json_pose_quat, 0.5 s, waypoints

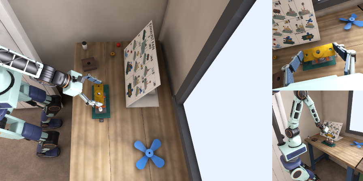R 506 -77 165, 70 1 -72, 1 -100 0, 115. Base. Camera 568 -545 1058, 12 46 -88, 99 -11 8
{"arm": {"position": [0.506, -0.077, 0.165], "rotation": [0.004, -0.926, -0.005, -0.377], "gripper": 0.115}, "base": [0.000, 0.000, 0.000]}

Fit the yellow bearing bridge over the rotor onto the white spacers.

{"arm": {"position": [0.506, -0.078, 0.154], "rotation": [0.003, -0.927, -0.004, -0.376], "gripper": 0.101}}
